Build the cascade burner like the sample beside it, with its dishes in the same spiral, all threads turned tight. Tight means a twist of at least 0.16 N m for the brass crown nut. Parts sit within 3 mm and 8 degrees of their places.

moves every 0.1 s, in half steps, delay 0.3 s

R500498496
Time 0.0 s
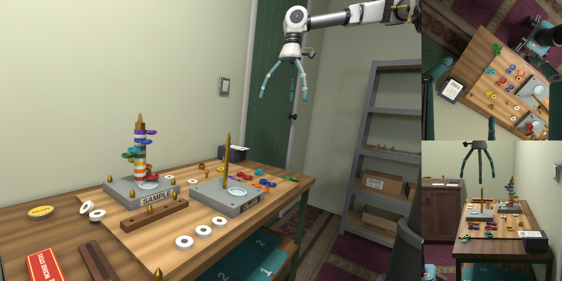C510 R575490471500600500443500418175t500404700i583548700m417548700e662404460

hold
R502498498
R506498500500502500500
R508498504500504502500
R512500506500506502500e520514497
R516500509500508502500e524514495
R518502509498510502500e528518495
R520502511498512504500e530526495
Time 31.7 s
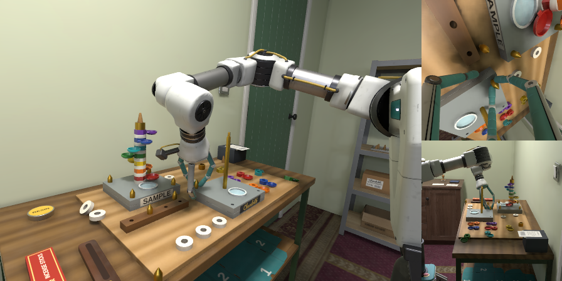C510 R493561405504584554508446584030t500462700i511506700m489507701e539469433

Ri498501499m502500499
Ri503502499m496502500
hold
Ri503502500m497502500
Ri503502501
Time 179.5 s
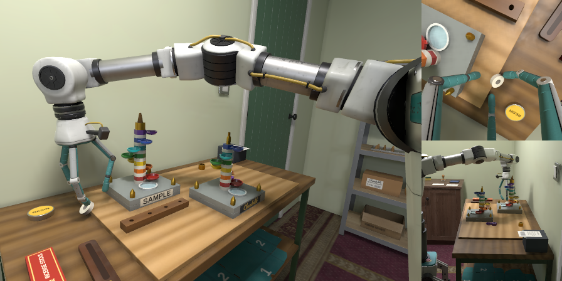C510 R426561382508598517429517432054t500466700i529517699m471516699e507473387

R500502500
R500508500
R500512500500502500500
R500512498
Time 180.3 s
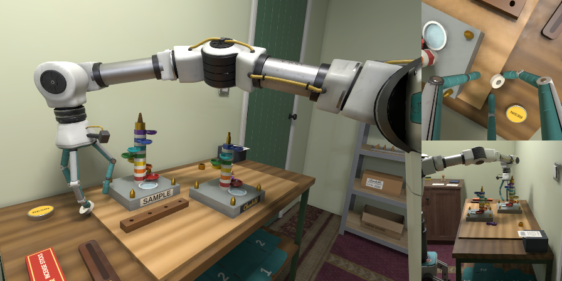C510 R426564383508598517428517432054t500466700i529517699m471516699e507474388

R500512498
R500514498
R500514498
R500512498
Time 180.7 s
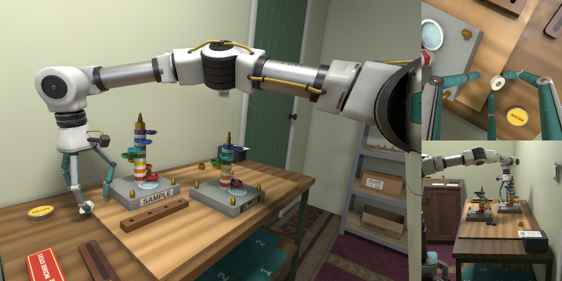C510 R426566383508598517428517432054t500466700i529517699m471516699e507476388

hold
R502502498
hold
hold
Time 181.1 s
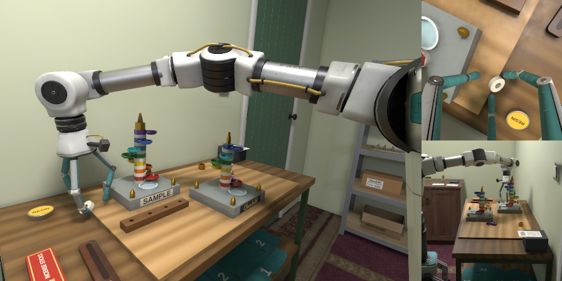C510 R426569383508598516428517432054t500466700i529517699m471516699e506477388

hold
Ri496498501m504498501
hold
Ri496498501
Ri495497500m505497500
Ri494497500m505497500
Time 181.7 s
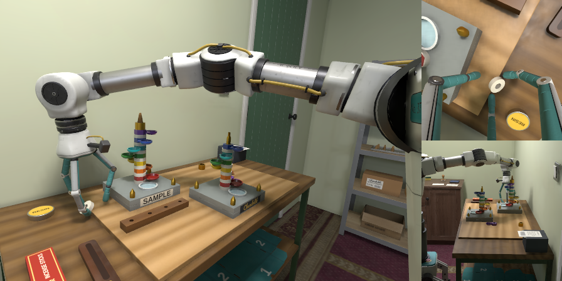C510 R426569383508598517428517432052t500466700i527516700m473516700e506477388

Ri494497499m506496499
Ri495497499m506495499
Ri493496499
Ri493496499
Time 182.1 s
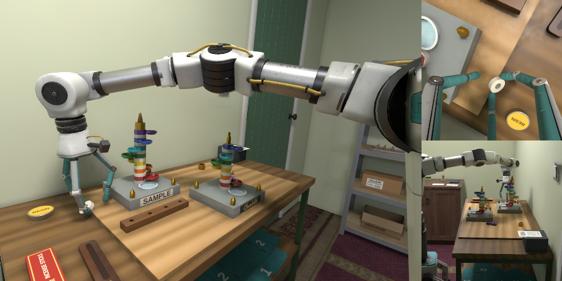C510 R426569383508598517428517432044t500466700i522512700m477514701e506477388

Ri492497498
Ri492498498
hold
Ri492499498
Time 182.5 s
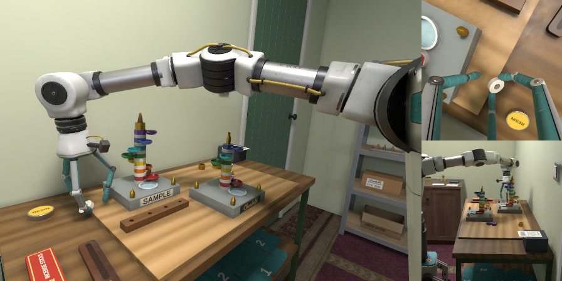C510 R426569383508598516428517432042t500466700i520510700m476514701e506477388

R502496500
R502482500i491500498
R506462500500500500500m505497499
R524434501496500504500
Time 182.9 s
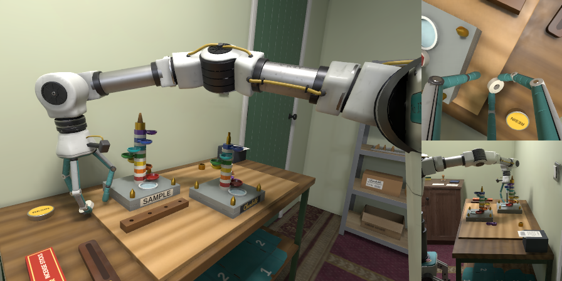C510 R426569383508598516428517432042t500466700i519510700m476514701e506477388

R548416504494498506500
R574410513490498510500e581420575
R589414517488496512500e601428588
R599420521484496511500e615440590
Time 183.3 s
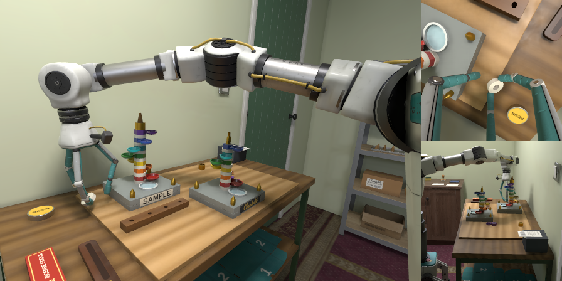C510 R429560384506599515428515432042t500466700i517512700m475511701e511470393

R603426526484496511500
R605430530482498513500
R605432532482496513500
R605432534479496515500
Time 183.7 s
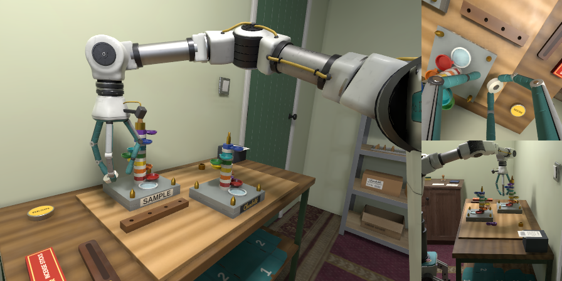C510 R445545387498600507429503429042t500466700i517511700m475511701e531457409

R605434538480496513500
R603436542479496515500
R603438544479496515500
R603440544479496515500
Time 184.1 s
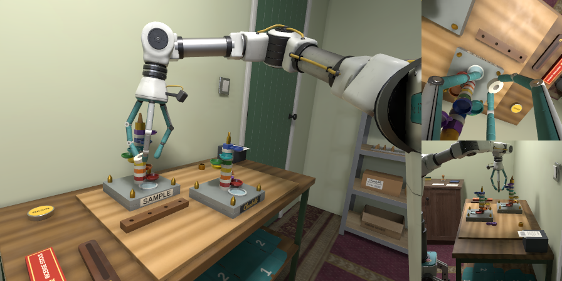C510 R463533393488599495431488428042t500466700i517511700m475511701e557455423

R604440546480496513500
R604444548482496513500e635544519
R606450550482496513500e632544509
R608458548482496511500e628552502
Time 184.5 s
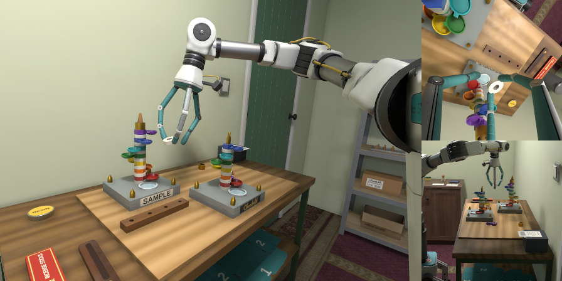C510 R481522401479596482435472429042t500466700i517511700m475511701e584461431

R613468544484496511500
R615484536486496510500
R613498528488496508500
R592508515490498506500
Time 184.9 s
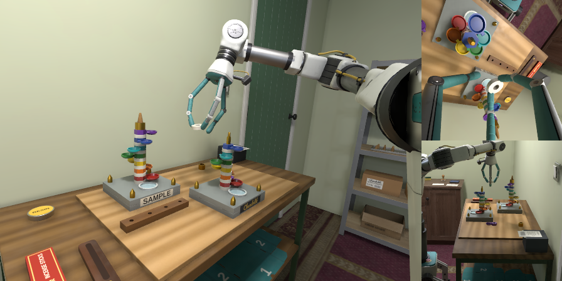C510 R500514410471591471440459432042t500466700i517511700m475511701e607470432

R564512504
R534510497
R514504496
hold
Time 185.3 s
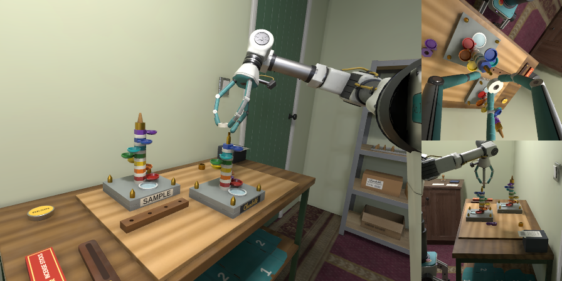C510 R517515414467587464443452434042t500466700i517511700m475511701e624481429

hold
hold
R502504494500498508500
R502512492500500514500
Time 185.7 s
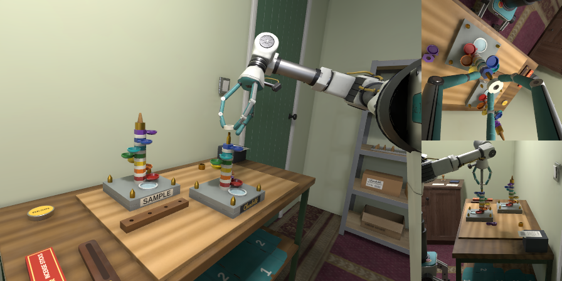C510 R518516414468588464442452434042t500466700i517511700m475511701e625482429

R504522492
R502530494500500506500
R500536496
R498538498
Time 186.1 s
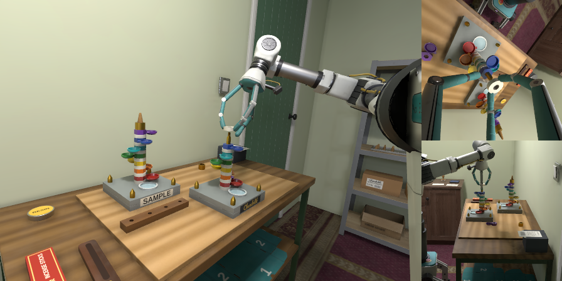C510 R518518413463586464445448434042t500466700i517511700m475511701e629485428

R502536498
R500532498
R500520496
hold
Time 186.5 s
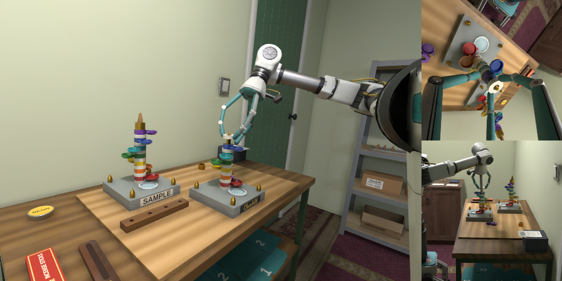C510 R518524413463585464446448434042t500466700i517511700m475511701e630487427

R500500496
hold
hold
Ri500499500m503500500
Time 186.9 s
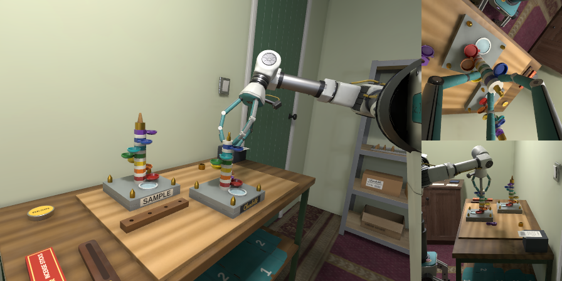C510 R518527413463585464446448434042t500466700i517511700m475511701e631488427

R500496498i500500501m500500501
R500494498t500499500i501501500m499500500
R500492498t500498500i501501500m498501500
R500478496t500497500i501502499
R500460496t500496500i502502499m497502499
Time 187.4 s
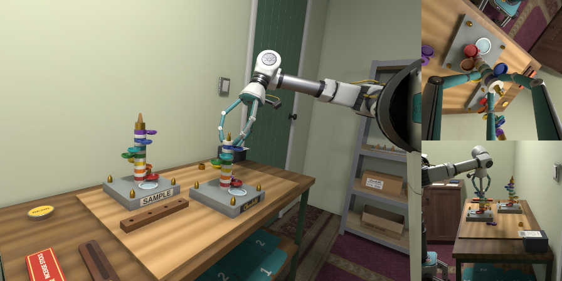C510 R518527413463585464446448434043t500466700i519511701m474512702e631488427

R500430496t500494500i509505500m493505499
R500408498500498500500t500497500i511505500m495505499
R500406512502482498500t500501500m498504499e464458511
R499420528506462496500t500504500e443446516
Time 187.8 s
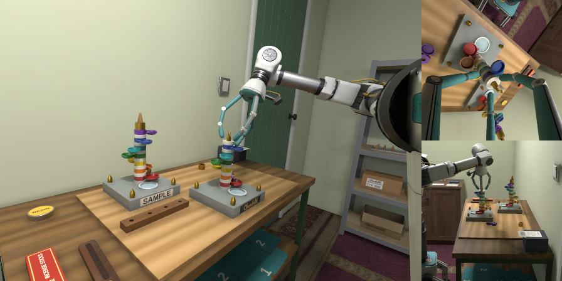C510 R518521413463585464446448434052t500462700i522514700m471514701e629486428

R496450550510440494500t500504500e423440519
R496478562512426492500m501500500
R496504564514416492500
R496522556516414495500
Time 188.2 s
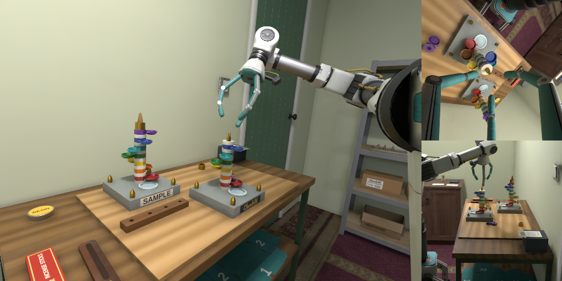C510 R519507418471587460459451423059t500464700i531518700m469518700e620477430

R498534546518412497500
R499538536518414501500
R501542530518414503500e446486504
R501544524518414503500
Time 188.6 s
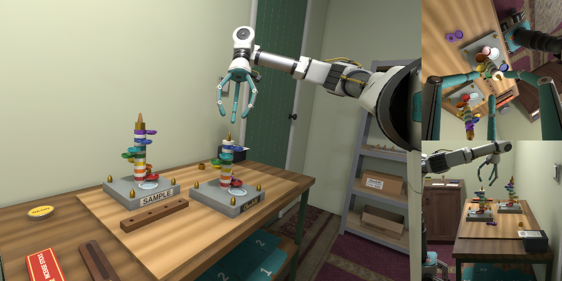C510 R519510429496591459502459409058t500464700i531518700m469517700e604471433

R501544520518412505500
R501544518516412507500
R501544516514412510500
R504546514512414512500
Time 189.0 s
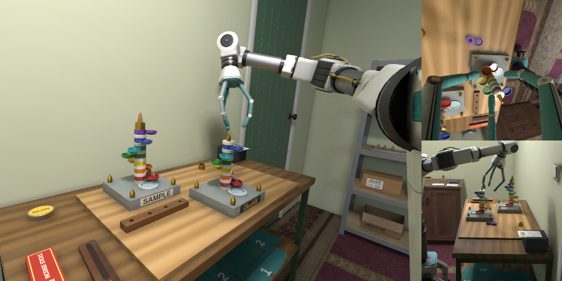C510 R521518435514595471550469419058t500464700i531518700m469517700e595469433

R506546512512414514500e520510501
R506546512510414514500
R506546512508414514500
R506548512505414516500
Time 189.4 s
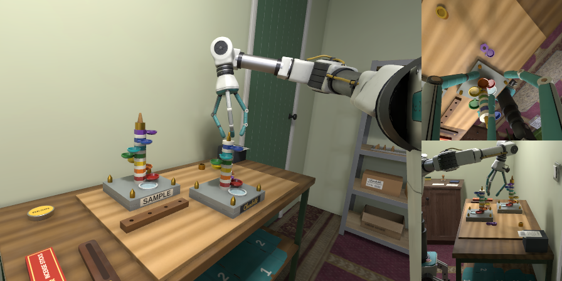C510 R521527439518598487586478455058t500464700i531518700m469517700e595471434

R508550512503414516500
R510552512501412516500
R508552514497412516500
R508556514495414516500
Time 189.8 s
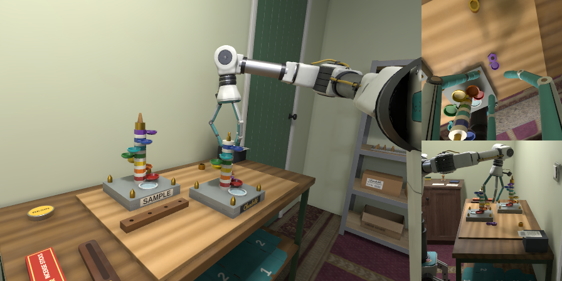C510 R522536443512599499599488505058t500464700i531518700m469517700e601474434

R507560516493414516500e546534496
R509564516491414516500e538530495
R507568516492416514500
R507570516490422512500
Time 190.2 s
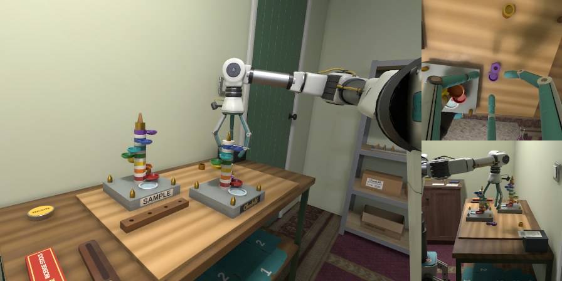C510 R522546446502600501583498555058t500464700i531518700m469517700e609481434

R506562514492438508500
R506546510494456506500
R502526504498476504500
hold
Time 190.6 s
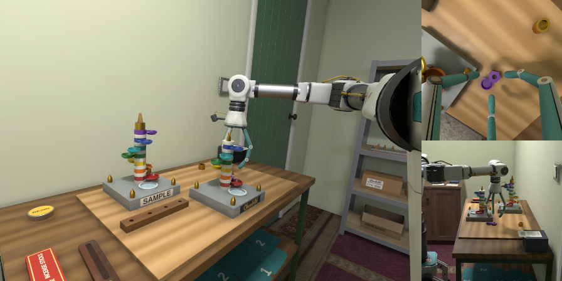C510 R523559449496600494549507587058t500464700i531518700m469517700e613485433

hold
hold
R502504496t500503500i497498500m503498500
R502512496t500505500i495497500m505497500
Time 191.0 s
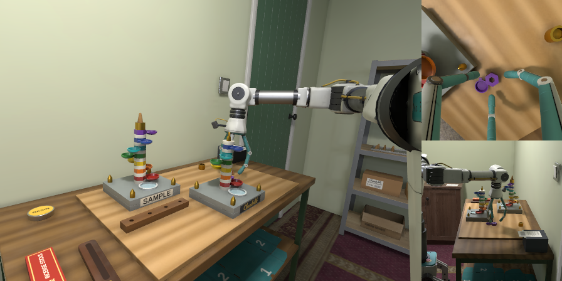C510 R523562450495600492539509592058t500464700i531518700m469517700e614487433

R502520494t500505500m505497500
R500522496t500501500i499499500m501499500
R500522496t500506499i493496498m507496498
R500518498t500503500i498499500m502499500
R500512498t500504499i495497499m505497499
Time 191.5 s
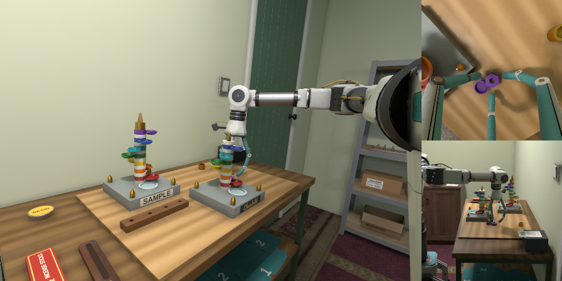C510 R523565449495600492539509592048t500469700i526515700m474515700e614488433

R500504498502500500500t500499501i501501501m498501501
Rt500499500
hold
Rm499501500
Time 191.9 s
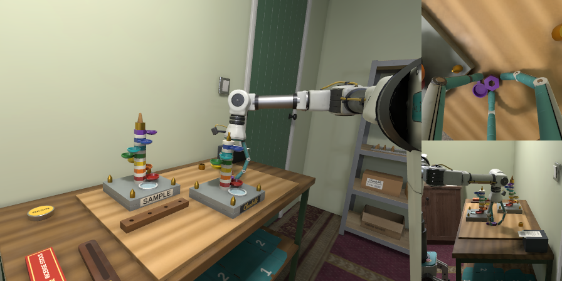C510 R523568449495600493539509592039t500473699i522513699m478512699e614488434

Rt500503500i497498500m503499500
Rt500509500i492495500m508496500
Rt500501500i498499500m502499500
Rt500505499i493495498m508495498
Rt500508497i488493495m512493495
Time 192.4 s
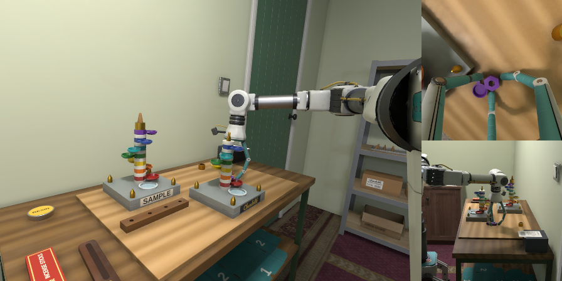C510 R524568449495600493539508592036t500475699i521512700m479512700e614488433

Rt500512497i485491495m515491495
R500494496i487493496m512493496
R500480496500498500500
R500458494500494500500
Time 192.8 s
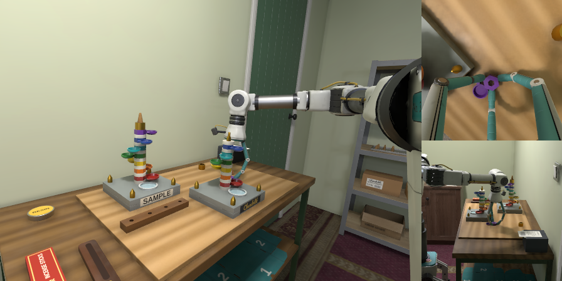C510 R524568449495600493539508592028t500478699i517509699m483510698e614488433

R497422484500482500500i487493496
R495390472500468500500e494470500
R489368458500452500500
R488362446500440500500
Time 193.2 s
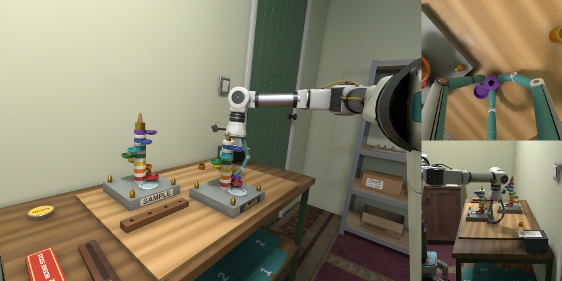C510 R523562449495600493536508593027t500479699i517510699m483510698e614487433

R486362435500430500500
R484364427500426498500
R483370419500426498500e458452501
R479380409500430498500e454446498
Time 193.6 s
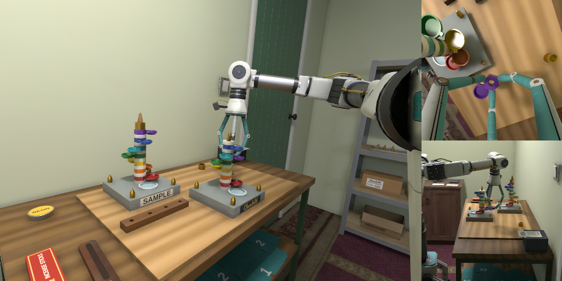C510 R522539440497600492502508600027t500479699i517509699m483510699e611480433

R478402397498436500500i486494496m511491497
R476428389498446500500
R479464405498462498500
R484490429500476498500i488493496m513492496
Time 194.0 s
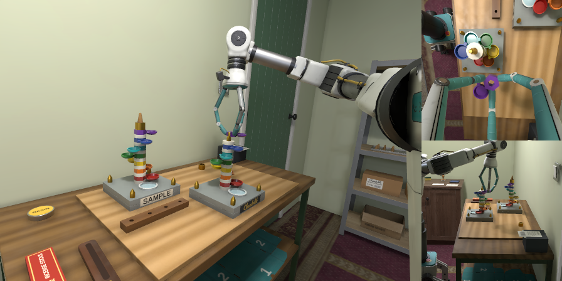C510 R518517425501600492460508591027t500479699i517510699m483510699e602471433

R493502462
R499502482
hold
hold
